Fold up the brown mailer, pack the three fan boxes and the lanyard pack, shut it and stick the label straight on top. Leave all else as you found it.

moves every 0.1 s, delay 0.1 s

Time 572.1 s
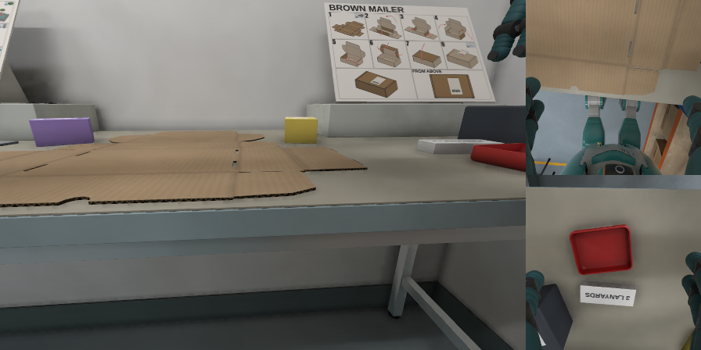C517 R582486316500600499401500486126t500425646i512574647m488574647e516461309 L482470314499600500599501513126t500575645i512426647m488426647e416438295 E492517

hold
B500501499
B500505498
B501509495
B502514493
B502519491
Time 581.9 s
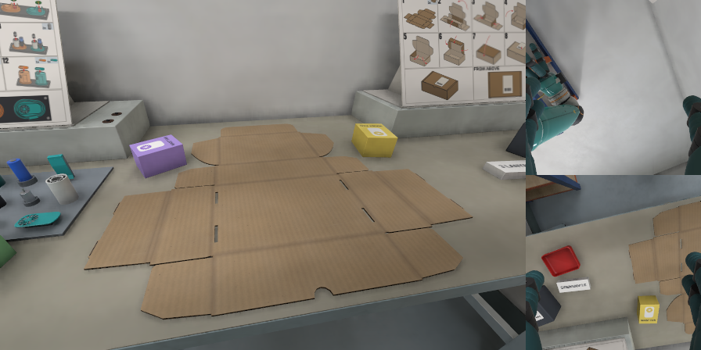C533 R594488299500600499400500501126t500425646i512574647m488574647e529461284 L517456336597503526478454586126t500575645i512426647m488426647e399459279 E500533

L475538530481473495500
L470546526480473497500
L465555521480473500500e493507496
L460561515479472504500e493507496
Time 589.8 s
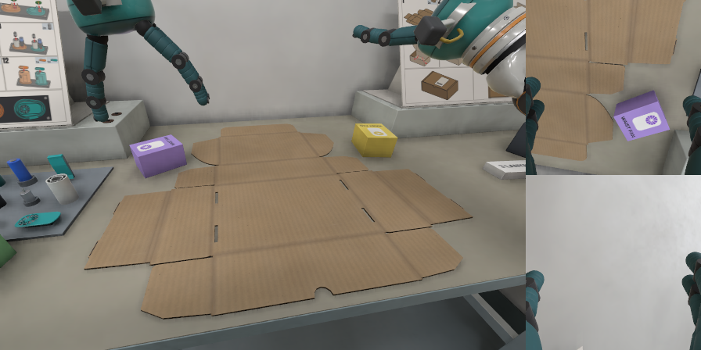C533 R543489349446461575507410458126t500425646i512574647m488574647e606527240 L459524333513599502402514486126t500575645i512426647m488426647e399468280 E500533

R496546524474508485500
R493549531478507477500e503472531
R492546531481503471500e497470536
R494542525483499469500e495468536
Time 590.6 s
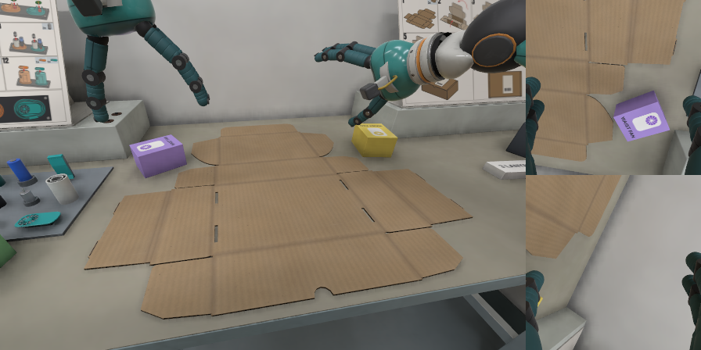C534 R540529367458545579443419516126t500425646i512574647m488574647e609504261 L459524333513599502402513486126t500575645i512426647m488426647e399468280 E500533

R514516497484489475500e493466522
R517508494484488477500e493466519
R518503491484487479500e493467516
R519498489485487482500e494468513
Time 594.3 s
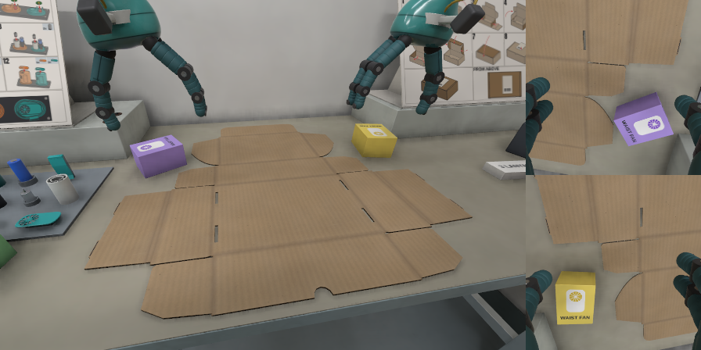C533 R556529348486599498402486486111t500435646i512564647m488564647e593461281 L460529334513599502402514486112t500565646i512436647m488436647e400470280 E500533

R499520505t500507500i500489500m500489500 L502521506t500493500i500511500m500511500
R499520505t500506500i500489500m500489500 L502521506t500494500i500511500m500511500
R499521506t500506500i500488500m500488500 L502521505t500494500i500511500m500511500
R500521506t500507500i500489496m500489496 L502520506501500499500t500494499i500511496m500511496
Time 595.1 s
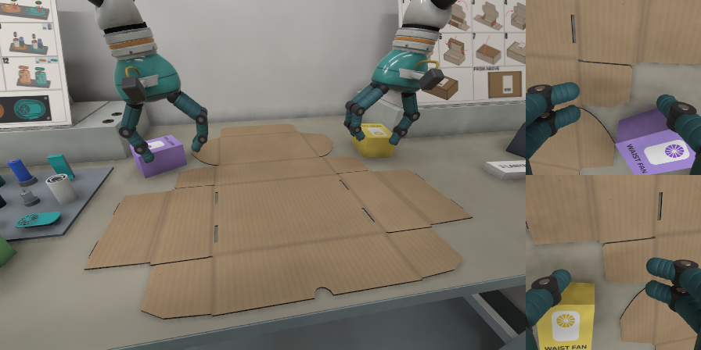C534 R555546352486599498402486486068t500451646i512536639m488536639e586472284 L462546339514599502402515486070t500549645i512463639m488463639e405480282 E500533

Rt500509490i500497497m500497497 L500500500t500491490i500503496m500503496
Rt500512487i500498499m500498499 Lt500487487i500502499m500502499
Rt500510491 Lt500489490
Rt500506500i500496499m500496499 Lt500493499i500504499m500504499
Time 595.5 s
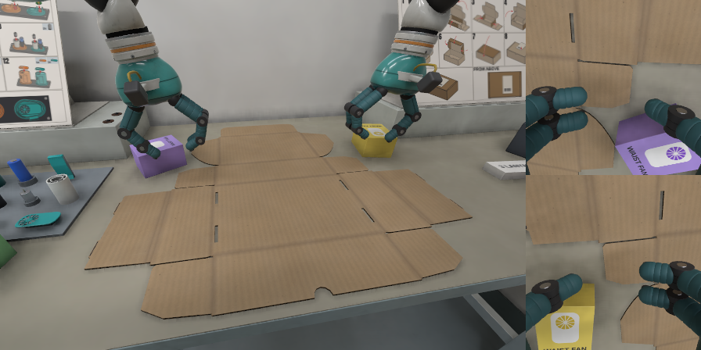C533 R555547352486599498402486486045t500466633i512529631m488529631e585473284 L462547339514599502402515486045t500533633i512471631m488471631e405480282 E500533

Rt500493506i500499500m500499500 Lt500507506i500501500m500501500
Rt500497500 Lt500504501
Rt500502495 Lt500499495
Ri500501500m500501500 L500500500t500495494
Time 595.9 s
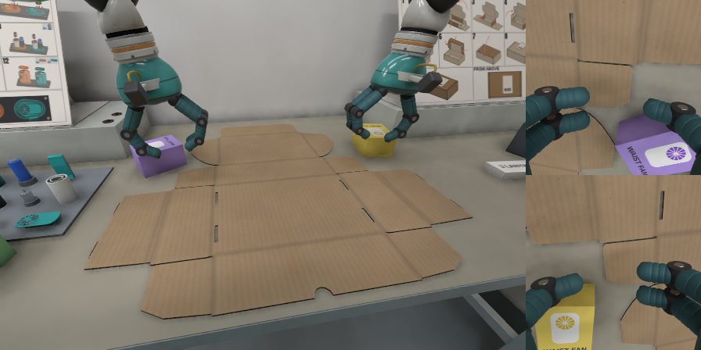C534 R555547352486599498402486486044t500466634i512527631m488527631e585473284 L462547339514599502402515486045t500534634i512473630m488473630e405480282 E500533

R501510499t500501498e500502500 L501510499t500496497
R503525498t500505498i500495498m500495498e500510500 L501524498t500499499
R504535497t500502499i500501500m500501500e499517499 L501533496t500499500
R505535497501499500500i500501500m500501500e498519498 L502533497
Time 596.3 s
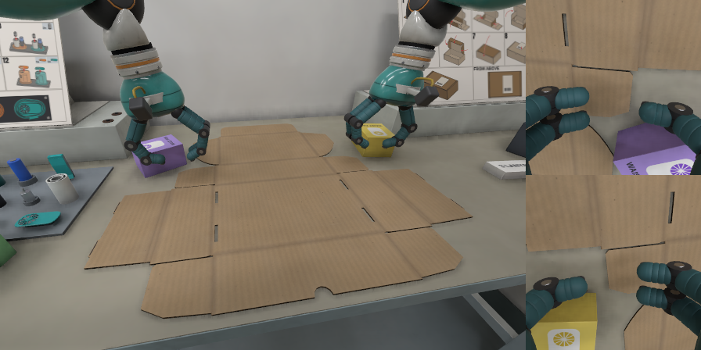C533 R556554352486599497402486486038t500471630i512526630m488526630e585474284 L462554338514599502402514486040t500530630i512473630m488473630e406483282 E500533

R503527498 L501526498
R501520498 L500519499
R500511499 L500510500
R500504500 L500504500
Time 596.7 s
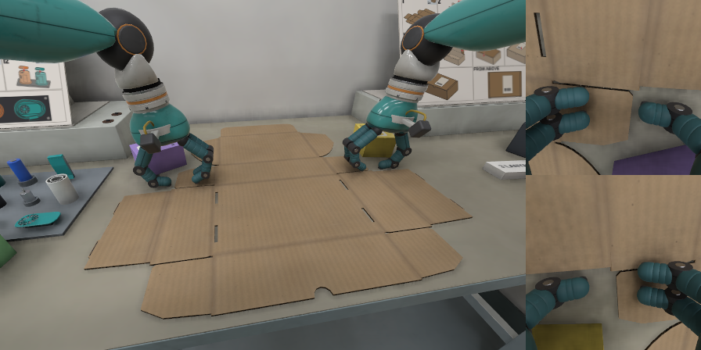C533 R557564351486599498402486485039t500471629i512527630m488527630e584482284 L462563338514599502402515486040t500530630i512473630m488473630e407489281 E500533

R500503500t500499501
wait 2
Rt500498502 L500502500
L501504500
Rt500498503
hold
Rt500498503
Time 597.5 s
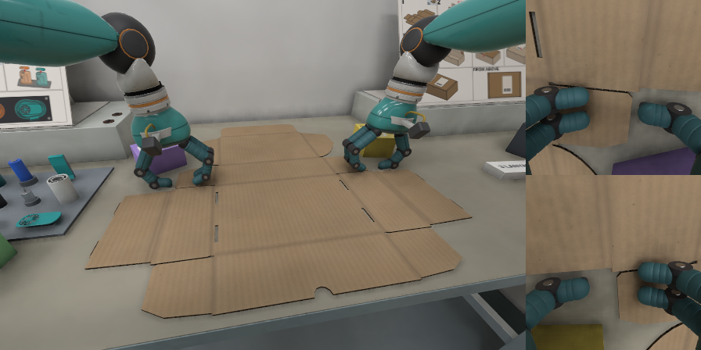C533 R557565351487599499402487485039t500472629i512528630m488528630e583482284 L462564338514599503402514486039t500529628i512473630m488473630e408489281 E500533

Lt500501502
Rt500497503
R501502496 L503503498t500501503
R503502491t500497503 L507501494
R506502486 L509501490t500501503
R508503483 L509502487
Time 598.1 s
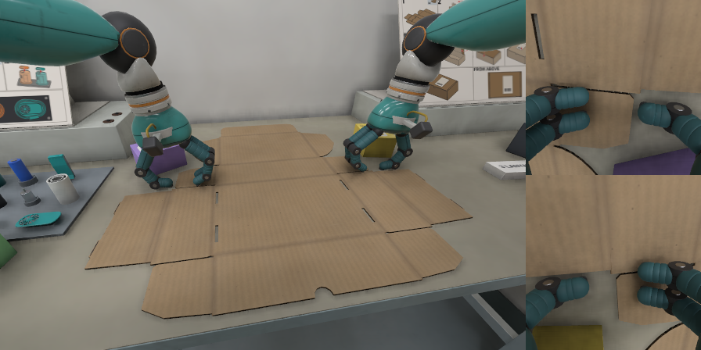C533 R558564350487599499402487485039t500471630i512528630m488528630e586481283 L463564337514599503402514486039t500529629i512473630m488473630e408489281 E500533

R508503483 L509502485
R508503483 L509502485t500501502
R508503483t500497502 L509502485
R509503483 L509503485
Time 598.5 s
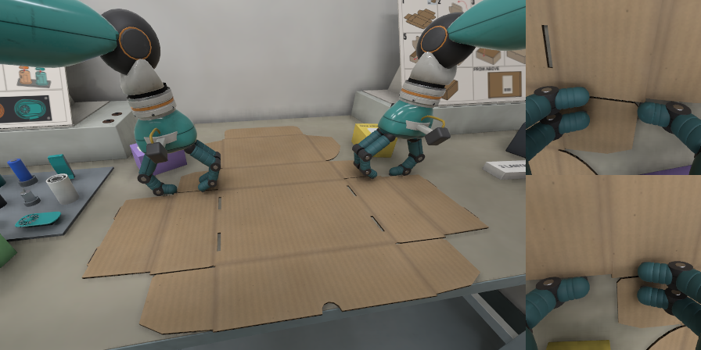C533 R560564344487599499402487485039t500471630i512528630m488528630e595479280 L466564332514599503402514486039t500529630i512473630m488473630e406489280 E500533

R507503487 L509503485
L508503485e497499499
L506503488
R501503498t500496502 Lt500502501
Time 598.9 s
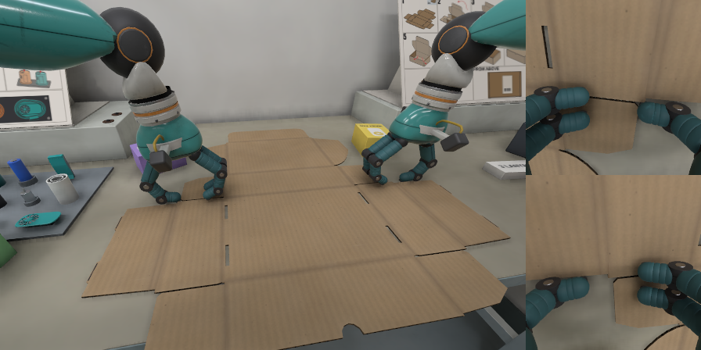C533 R562564339486599499402487485039t500471630i512528630m488528630e600477277 L470564326514599503402514486039t500529630i512473630m488473630e405489280 E500533

hold
hold
R501492499t500495502i500502501m500502501
R498481499t500488506i500511508m500511508e502486501
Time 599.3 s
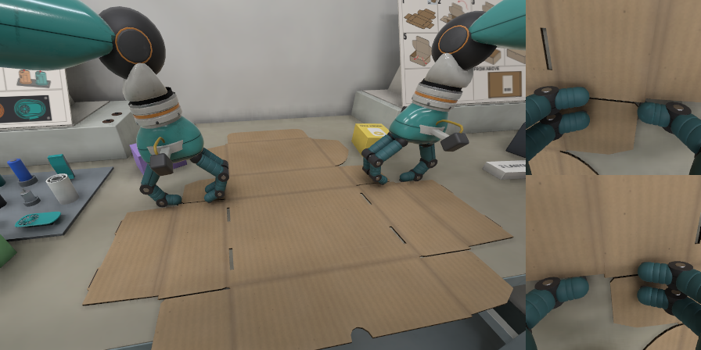C533 R562564339486599499402486485040t500471630i512528630m488528630e600477277 L471564325514599503402514486039t500529630i512473630m488473630e405489280 E500533

R485476495500500498500t500485512i500514515m500514515
R470480486500500496500t500484513i500517514m500517514 L500502499
R460487479500500495500t500491509i500511508m500511508 L499499500
R456492475500500495500 L497496504
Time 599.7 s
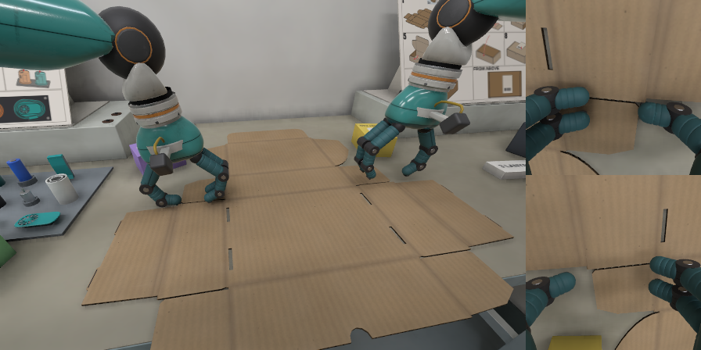C533 R556556336489599499402489485071t500454642i512543644m488543644e600471278 L471564324514599503402514486039t500529630i512473630m488473630e405489279 E500533

R454495473500500494500e481489510 L494496512500499500500
R456499475501500494500e477491512 L492498517t500499499
R467512481501500496500e478502510 L494504511
R480525488500500498500 L498509504
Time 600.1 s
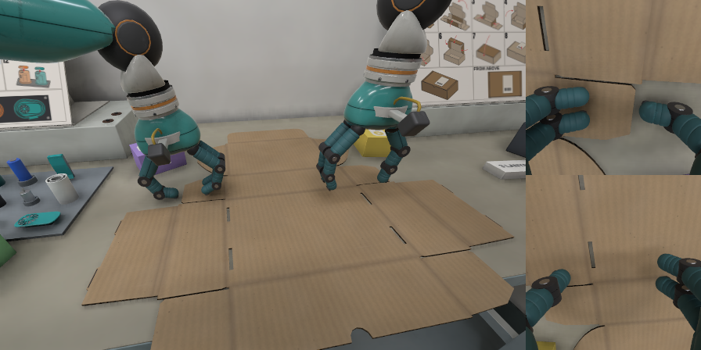C533 R537553326498600500401498485080t500451646i512548646m488548646e592466282 L469562329514599503402514485040t500530631i512473630m488473630e405488280 E500533

R491524495
R498518498 L500504499
R501510500
hold
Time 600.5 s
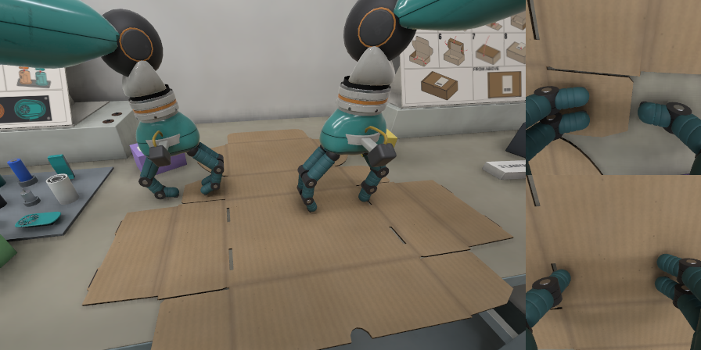C533 R531560323499600501401500484079t500451646i512547646m488547646e588470284 L468564330514599503402514485039t500529629i512473630m488473630e406489280 E500533

Ri500501501m500501501
hold
Rm500502501 L502502500
Rt500501500i500502502 L505502501t500502502
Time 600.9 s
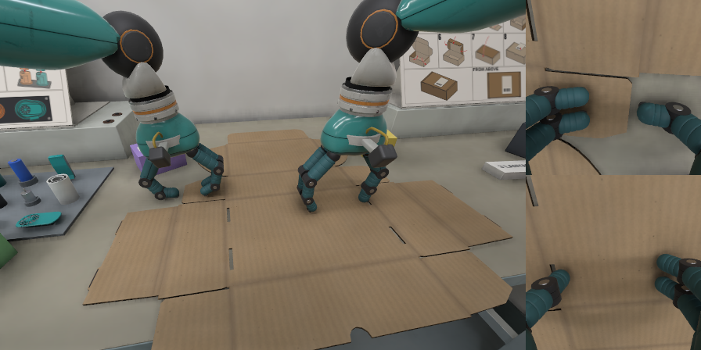C533 R531560323498600501401498484080t500450645i512547646m488547646e588471284 L468564330514599503402514485038t500528628i512473630m488473630e406489280 E500533

L510502502
Rm500502501 L512502503
Rt500502500 L510502503
Rm500503501 L507503502t500499502
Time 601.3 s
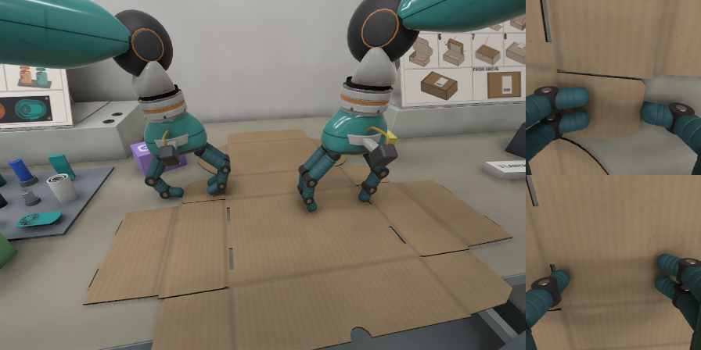C533 R531560323497600500401497484080t500450645i512547646m488547646e588471284 L471564331513599502402513485042t500532629i512473630m488473630e409489282 E500533

R501509500500500497500 L506503502
Ri500503501 Lt500496501
Lt500494501
L504503502500500497500
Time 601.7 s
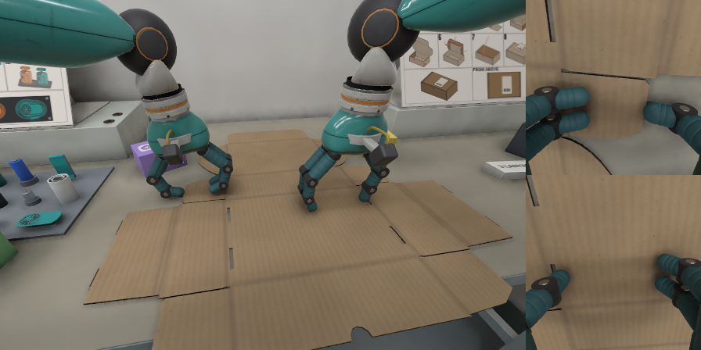C533 R532560323497600500401498484080t500450645i512547646m488547647e588471284 L471564331513599502402513485044t500534630i512473630m488473630e410489282 E500533

Rt500502501m500503501 L503499502501500493500t500493501
L503494502502501488500t500492500
Rm500504501 L503490502503501485500t500491499
Ri500503501 L504486502503500485500t500491498
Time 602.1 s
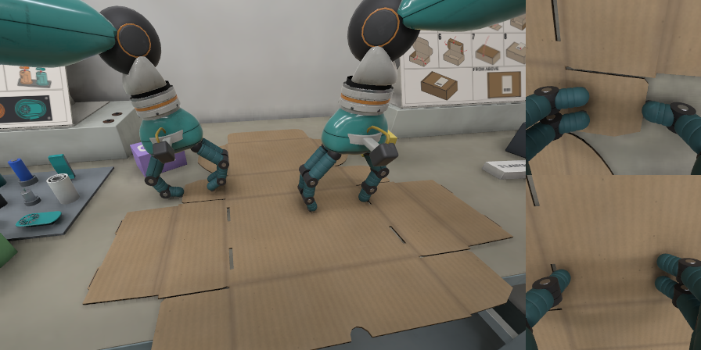C533 R532560323498600500401498484080t500451646i512548647m488548647e589471284 L471562331523597504404523485043t500533632i512473630m488473630e406490280 E500533

Rt500502500 L508481502502500489500t500490497
Rm500503500 L514477502501501494500t500490497
L521476503500501502500t500491497
L522478505498500509500t500502499
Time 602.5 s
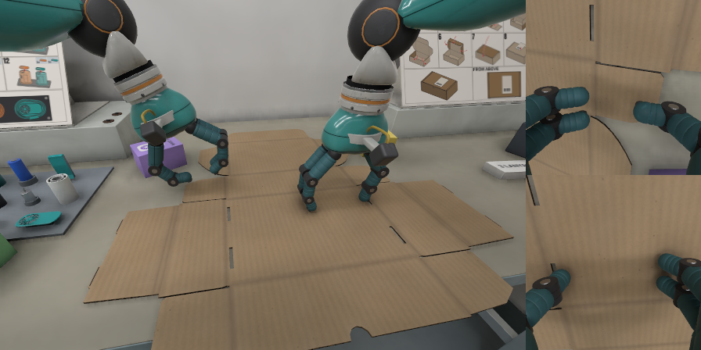C533 R532560323498600501401498484081t500451646i512549647m488549647e588471284 L475554331534594506407534486034t500524629i512473630m488473630e400489277 E500533

Ri500501501 L526482506497500513500t500505500
Rt500506500i500496500m500497500 L529488505497500513500
Rt500510499i500493500m500493500 L531495505499500509500e542488516
Rt500511499i500492500m500492500 L531501506500500505500t500502500e537494512
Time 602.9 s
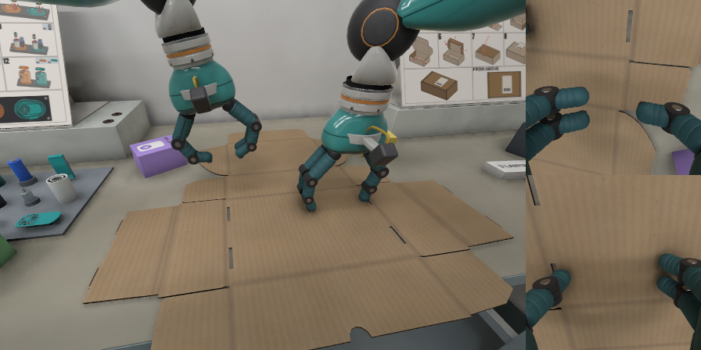C533 R532560323498600500401498484081t500451646i512549646m488549647e588471284 L486547333517598503403518485038t500528629i512473630m488473630e415483285 E500533

Rt500510499m500493500 L530506506t500501500
Rt500508500i500495501m500496501 L528513505499500501500
Rt500507501i500497501m500497501 L525517505
Rt500505501i500498501m500499501 L521523504
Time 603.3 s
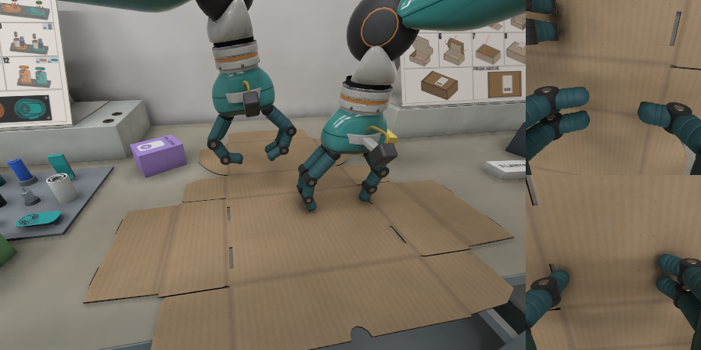C533 R531560323498600500401498484081t500450645i512548646m488548646e588471284 L497549335514599502402514485039t500529629i512473630m488473630e430483289 E500533

Rt500504500 L515528503
Rt500503500i500499501m500499501 L511527503
L506518502
Rt500502500m500500501 L502507501
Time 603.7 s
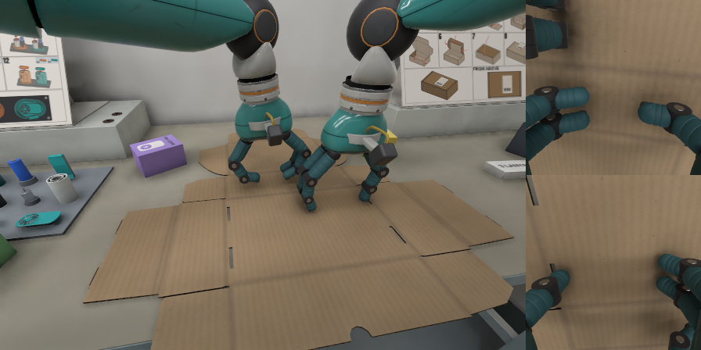C533 R531560323498600501401498484081t500450646i512548646m488549646e588471284 L505561336514599502402514485039t500529629i512473630m488473630e440488288 E500533

hold
Rt500503500
Rm500499500
hold
L500502501
hold
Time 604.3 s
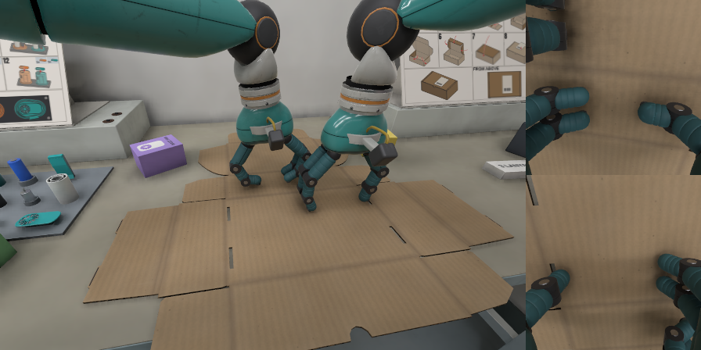C533 R531560323498600501401498484081t500450645i512548646m488548646e588471284 L505561336514599502402514485039t500529629i512473630m488473630e440489288 E500533

Rt500503500m500500501
Rt500502500
hold
Rm500501500
Ri500500501 L495492501
L485476499
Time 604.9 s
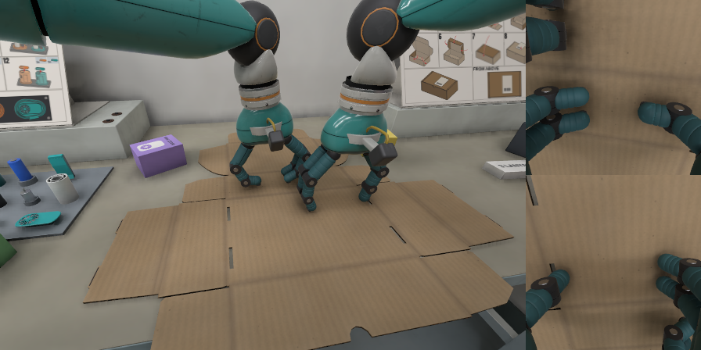C533 R531560323498600501401498484081t500450645i512548646m488548646e588471284 L505561336514599502402514485039t500529629i512473630m488473630e441489288 E500533

L472471497
L462482494e458487498
L456494493
L453499494
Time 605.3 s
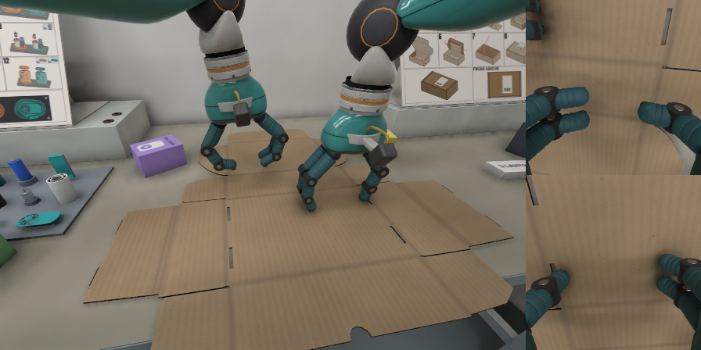C533 R531560323498600500401498484081t500450645i512548646m488549646e588471284 L492552334514599503402514485039t500529629i512473630m488473630e427484288 E500533

L453502494
L454505494
L463515495
L478530497
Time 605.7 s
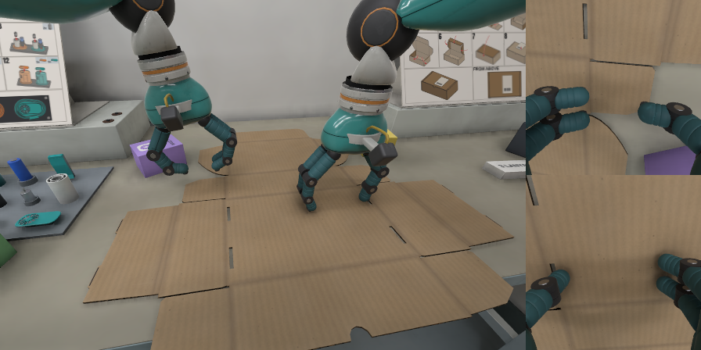C533 R531560323498600500401498484081t500450645i512548646m488549646e588471284 L474552331514599503402514485039t500529629i512473630m488473630e409484283 E500533

L491534499
L498525501e503509499
L499512501
L500505500
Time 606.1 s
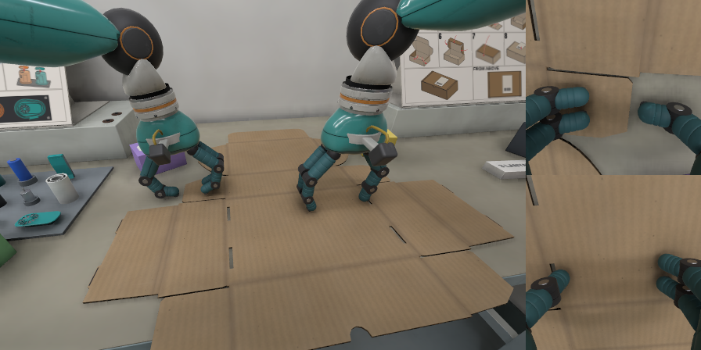C533 R531560323498600500401498484081t500450645i512548646m488549646e588471284 L468564330514599502402514485039t500529629i512473630m488473630e406489281 E500533

hold
Lt500501502
hold
L503503501
L508503503
L512503504t500501502
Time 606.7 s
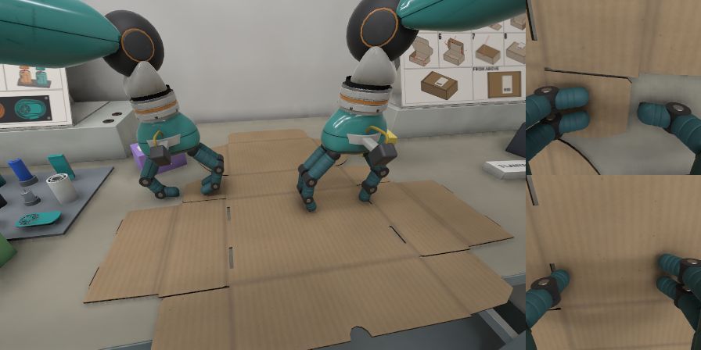C533 R531560323498600500401498484081t500450645i512548646m488549646e588471284 L468564330514599502402514485039t500528628i512473630m488473630e407489281 E500533

L512503503
L509504502t500501503
Rt500501500 L508504502
Lt500497502
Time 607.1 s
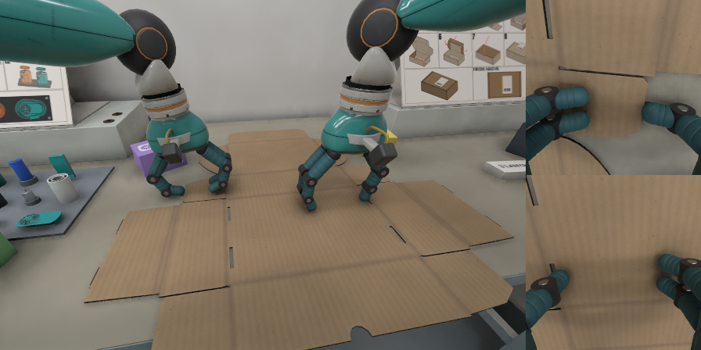C533 R532560323498600500401498485081t500450645i512548646m488549646e588471284 L471564331513599502402513485042t500532629i512473630m488473630e410489282 E500533

Lt500495502
Lt500494501
L504502501t500493501
L504497501t500492501
L506490501t500492500
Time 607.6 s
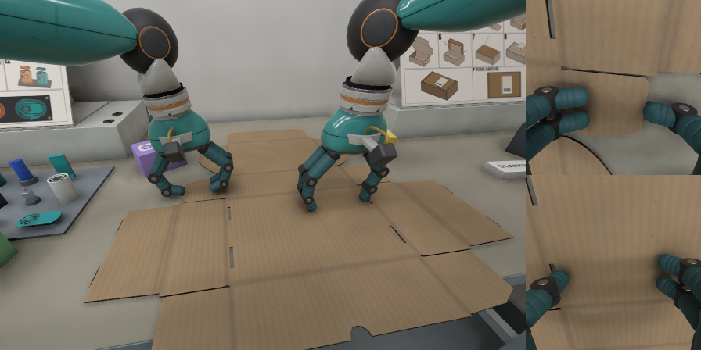C533 R532560323498600500401498485081t500450645i512548646m488548646e588471284 L471564332512599502402513485044t500533630i512473630m488473630e410489283 E500533

L508483502t500491499
L513477503t500490497
L520474503t500490496
L524475504t500497497
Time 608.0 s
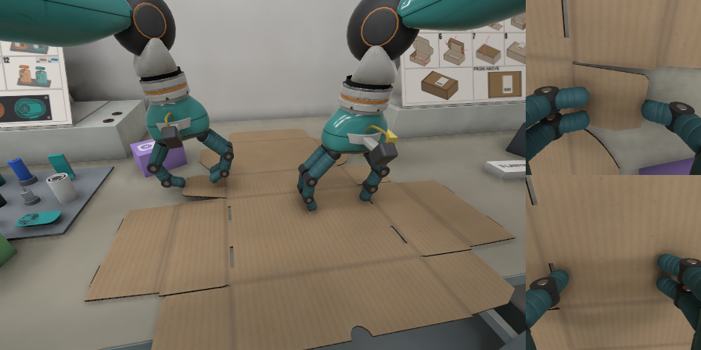C533 R532560323498600500401498485082t500449645i512548646m488549646e589471284 L472559332513599502402513485043t500533633i512473630m488473630e410486283 E500533

L525479504t500503499
Rt500503501 L528486505t500505500
L531493505
Rt500503500 L532500505
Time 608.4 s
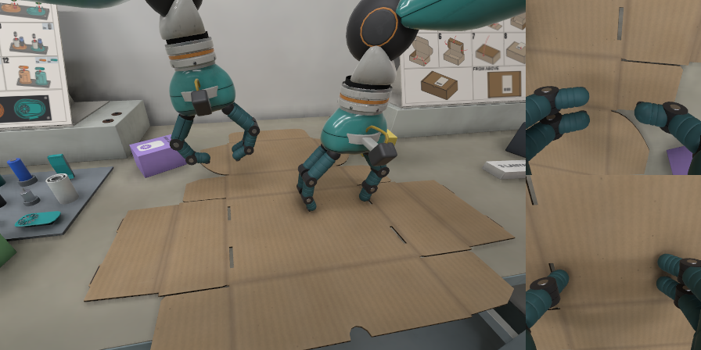C533 R531560323498600500401498485082t500449645i512548646m488549646e588471284 L484548333514599502402514485037t500527629i512473630m488473630e418482287 E500533

Rt500504500i500499501m500499501 L531507506e531501506
Rt500505500i500498501 L529515505e531504504
L526521505
L521526504
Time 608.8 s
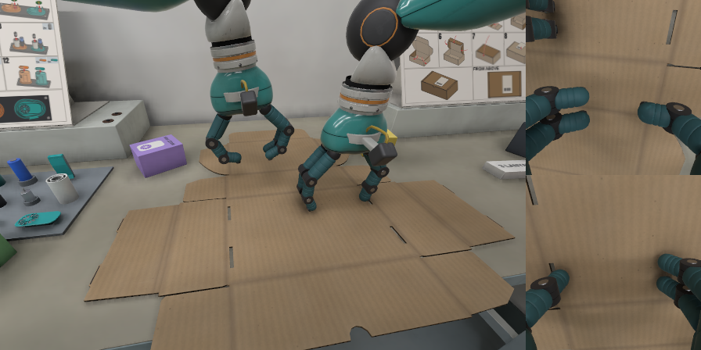C533 R531560323498600500401498485082t500450645i512548646m488549646e588471284 L498550335514599502402514485039t500529629i512473630m488473630e431483289 E500533

Rm500498500 L515530503
L509525502
L504513501
hold
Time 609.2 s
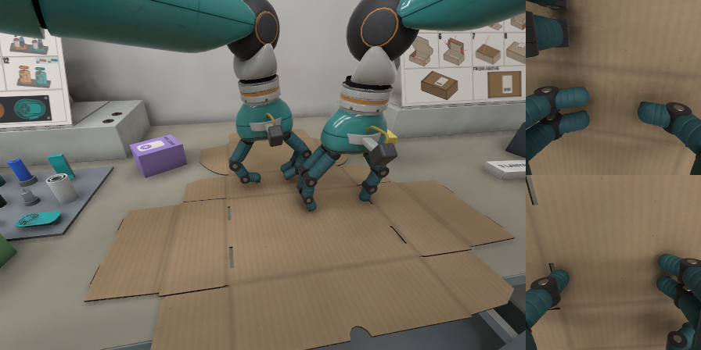C533 R531560323498600501401498485082t500450645i512548646m488549646e588471284 L505561336514599502402514485039t500529629i512473630m488473630e441489288 E500533

Rm500499501
Rt500504500i500499501
L494492500
L484476499
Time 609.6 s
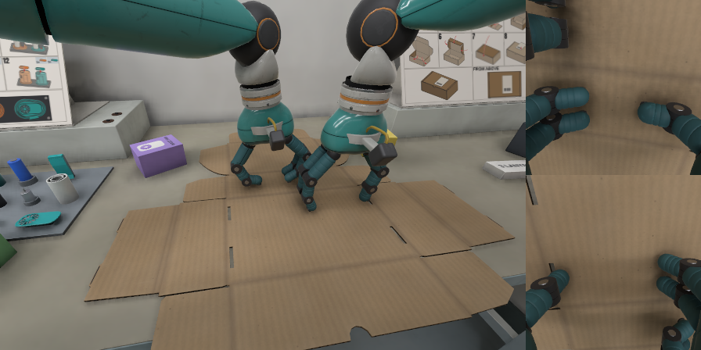C533 R531560323498600501401498485082t500450645i512548646m488549646e588471284 L505561336514599502402514485039t500529629i512473630m488473630e441489288 E500533

L472471497
L462482495
L456494494e456493494
L454499494
